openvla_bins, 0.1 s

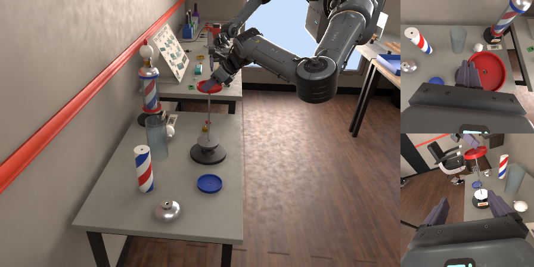R 107 -322 1420, -2 77 -64, -100 4 9, 90. L 23 -181 1144, -63 47 62, 37 -53 76, 3. Base. Camera 822, 0 -84 -54

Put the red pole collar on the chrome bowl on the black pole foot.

128 128 128 128 128 128 243 128 130 129 128 128 128 0 128 128 128
